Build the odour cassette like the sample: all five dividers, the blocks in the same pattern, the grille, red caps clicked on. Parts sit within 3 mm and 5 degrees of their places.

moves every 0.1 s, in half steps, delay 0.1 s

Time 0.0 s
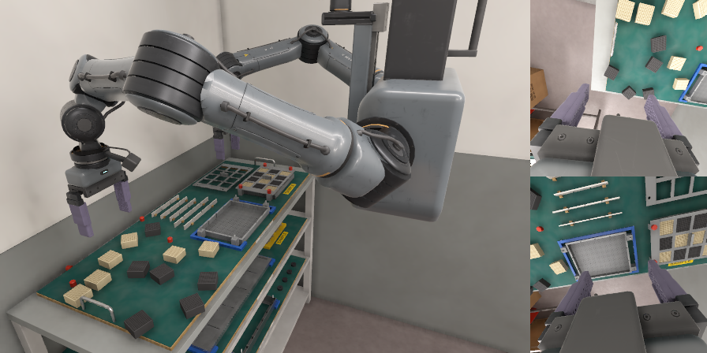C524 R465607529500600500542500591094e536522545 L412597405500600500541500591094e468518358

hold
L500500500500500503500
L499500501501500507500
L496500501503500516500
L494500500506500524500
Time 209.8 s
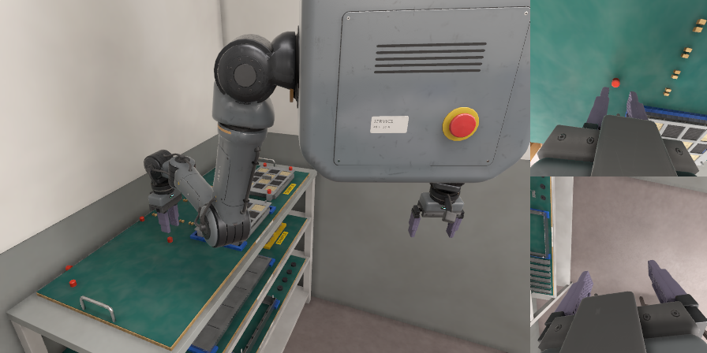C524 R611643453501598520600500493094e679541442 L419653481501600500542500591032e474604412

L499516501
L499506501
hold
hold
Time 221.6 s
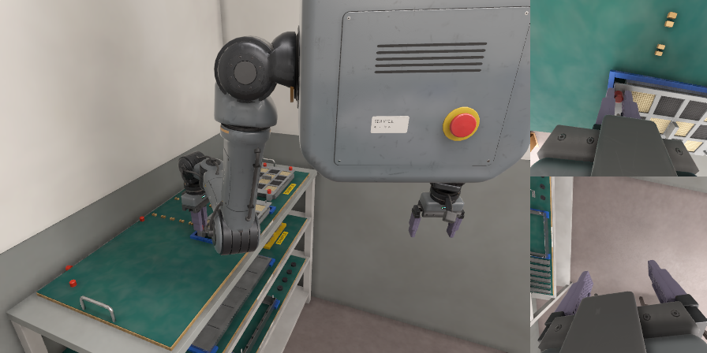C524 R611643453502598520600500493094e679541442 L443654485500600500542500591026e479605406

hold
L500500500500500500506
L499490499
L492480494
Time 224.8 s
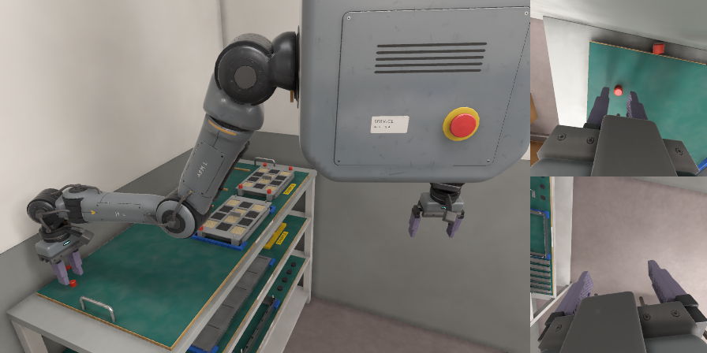C524 R611643453502598520600500493094e679541442 L365657432500600500542500591032e452596413

L500524500
L500520500
L500512500
hold
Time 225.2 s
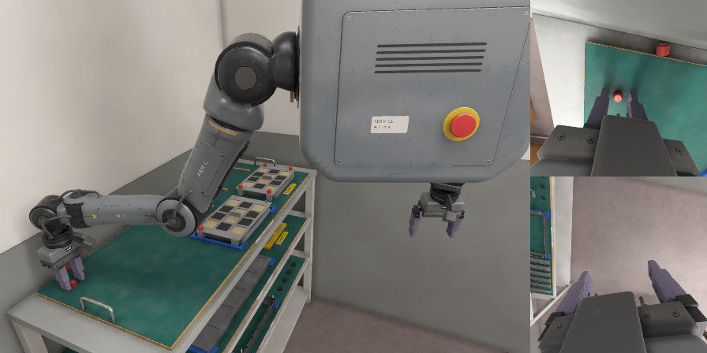C524 R611643453502598520600500493094e679541442 L365661433500600500542500591032e452596413

L500502500
L500502500499500499468
hold
hold
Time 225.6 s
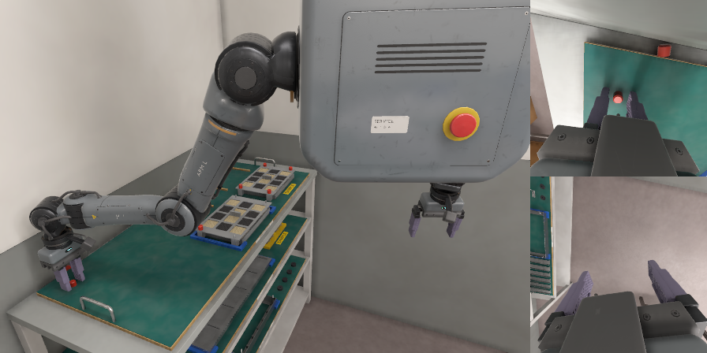C524 R611643453502598520600500493094e679541442 L365662433501600500542500591032e451595414

hold
hold
hold
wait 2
L500486500
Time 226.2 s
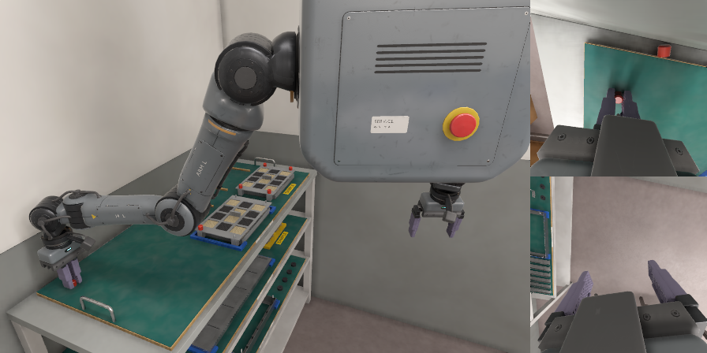C524 R611643453502598520600500493094e679541442 L365662432501600500542500591015e451595414

L503470500
L507454502
L515444505
L539454516501500501500
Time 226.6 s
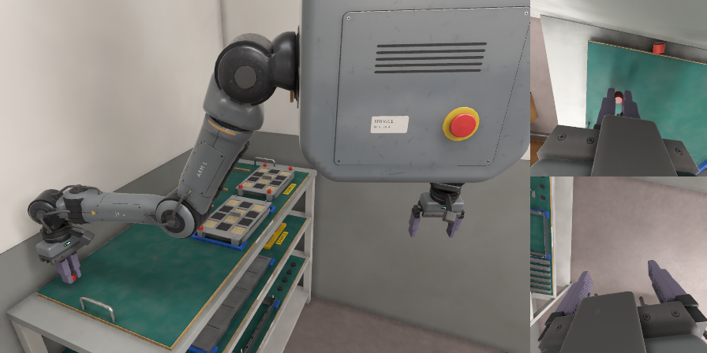C524 R611643453502598520600500493094e679541442 L366656433500600500542500591015e452596412

L565472525501500504500
L587490532501500504500
L597500537503500503500
L598502538
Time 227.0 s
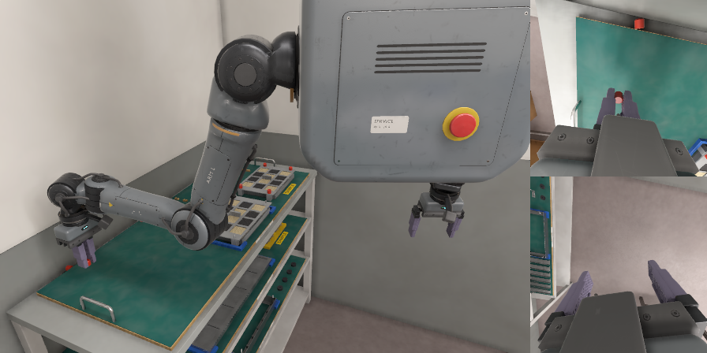C524 R612643453502598520600500493094e679541442 L381648439497600501542501591015e467603405

L600500537503500500500
L600500537e571514472
L601502539
L598502538
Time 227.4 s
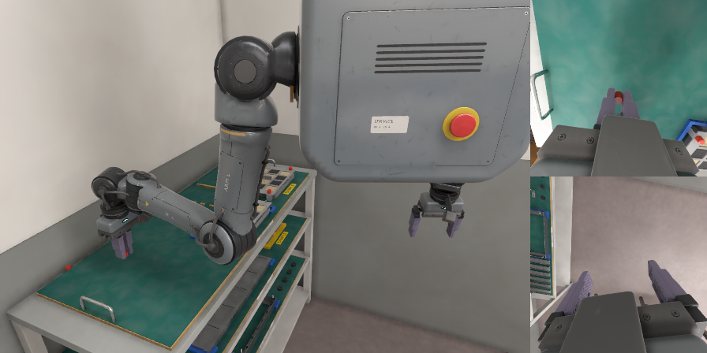C524 R611643453502598520600500493094e679541442 L403648447496600502542500591015e481606398

L598500538501500499500
L598500538
L600502537501500499500
L600502537502500496500
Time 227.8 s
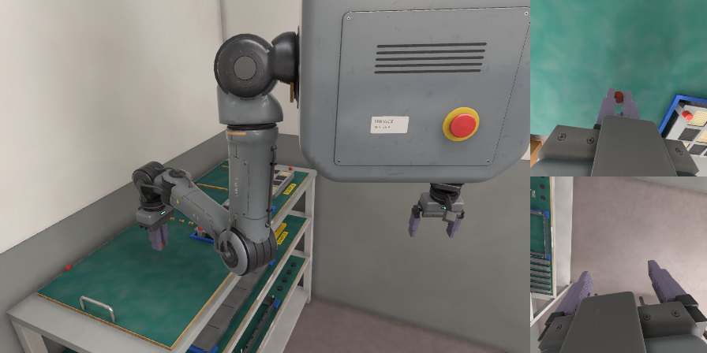C524 R611643453502598520600500493094e679541442 L425648456496600503542499591015e488605389

L600500537
L600498537499500496500
L598500536496500496500
L598500538496500496500
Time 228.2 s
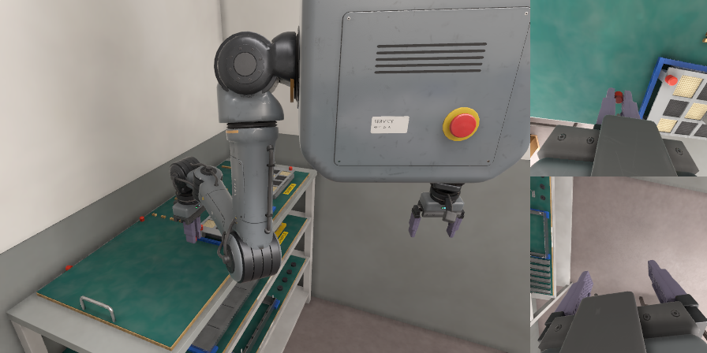C524 R611643453502598520600500493094e679541442 L448648464498600502542499591015e487604383

L597502537497500497500
L584504532
L565508525
L539510516
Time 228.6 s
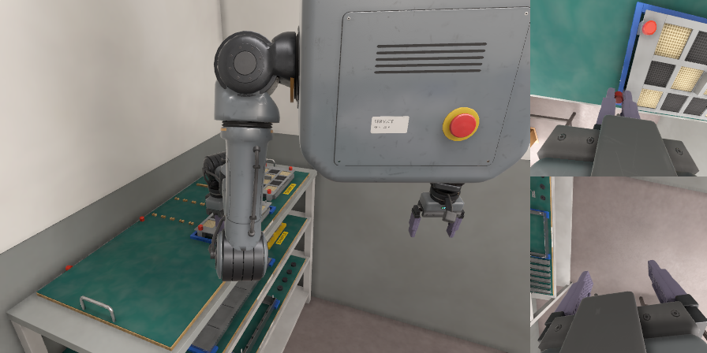C524 R611643453502598520600500493094e679541442 L466649470500600500541500591015e483604384

L518510508499500499500
hold
hold
hold
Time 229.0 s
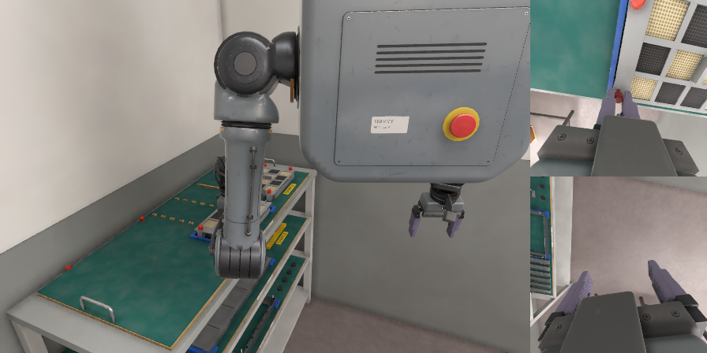C524 R611643453502598520600500493094e679541442 L472651473500600500541500591015e483605385

L497502500
L497504500
L499506501
L500506500
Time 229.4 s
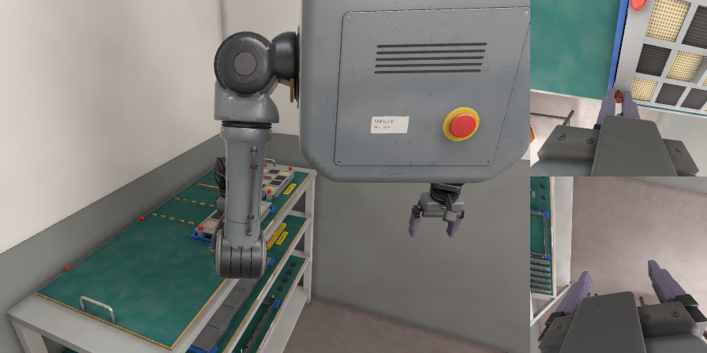C524 R611643453502598520600500493094e679541442 L471652473500600500542500591015e484605385

L500506500
L499506499
hold
hold
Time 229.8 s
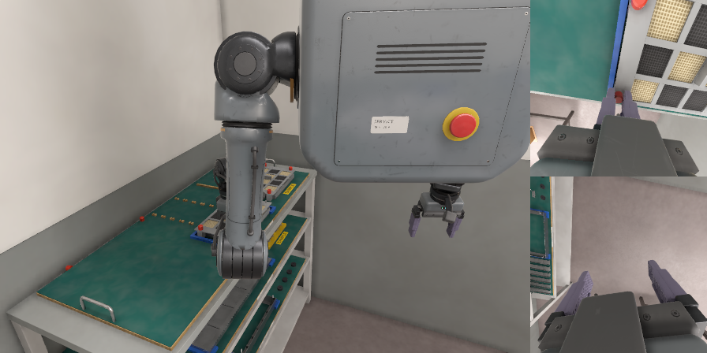C524 R611643453502598520600500493094e679541442 L471653473500600500542500591015e484605385

hold
L500504500
L500508500500500500510
L500508500500500500508
hold
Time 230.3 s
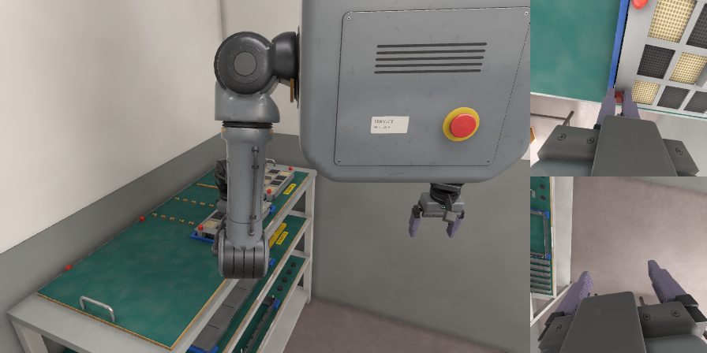C524 R611643453502598520600500493094e679541442 L471654473500600500542500591015e485605385

hold
hold
hold
L500496500
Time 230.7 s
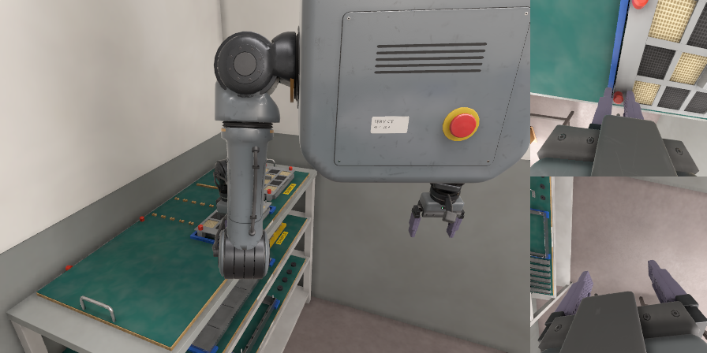C524 R611643453502598520600500493094e679541442 L471654473500600500542500591023e485605385

L500484500
L501474501
L501480501
hold
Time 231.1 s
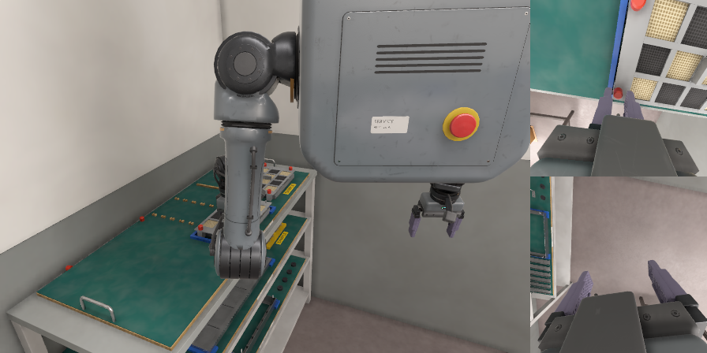C524 R611643453501598520600500493094e679541442 L471650473500600500542500591023e483605385

L500500500
L500500500500500500477
hold
hold
hold
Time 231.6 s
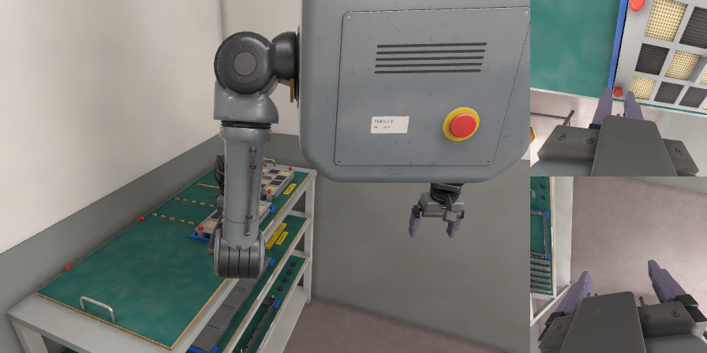C524 R611643453502598520600500493094e679541442 L471650473500600500542500591023e482604385

hold
hold
L500502500
L500506500
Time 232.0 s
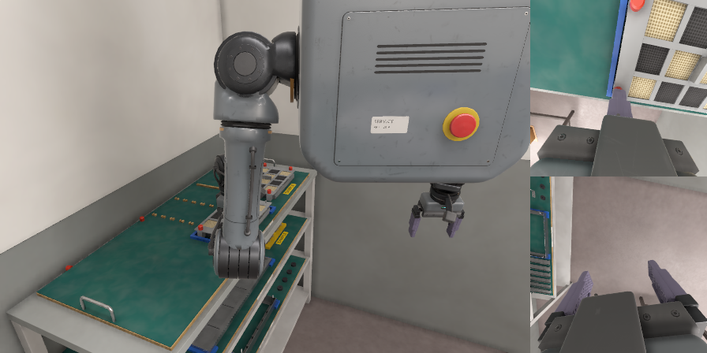C524 R611643453502598520600500493094e679541442 L471650473500600500542500591000e482604385

L500512500
L500516500
L500520500
L499528499
